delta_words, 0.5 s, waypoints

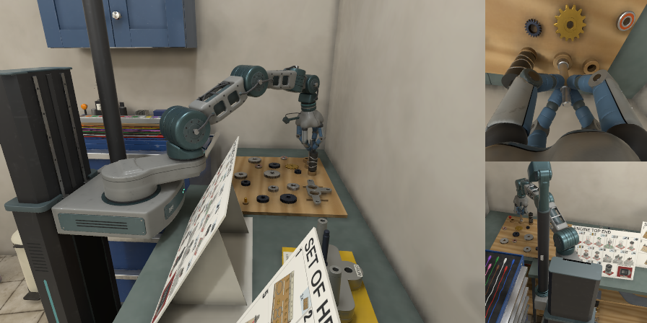R 286 379 1175, 16 98 11, 58 -18 79, 12, tips 0 -17 157, 15 0 157, 0 14 158, -15 0 157. Base. Camera 1292, 0 36 93, 100 0 0

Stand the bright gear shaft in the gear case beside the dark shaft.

R left 9 up 79 near 26 cw 1 close 12t500516492i476500486m500475485r521500487 B500500500
